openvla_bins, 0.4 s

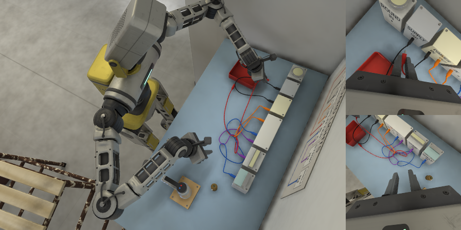R 137 133 1058, 61 11 79, 40 82 -42, 27. L 452 -178 1299, 58 36 73, -9 92 -38, 11. Base. Camera 1274, -14 -39 -91

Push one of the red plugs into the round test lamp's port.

128 128 128 128 128 128 62 161 96 154 136 151 179 0 128 128 128
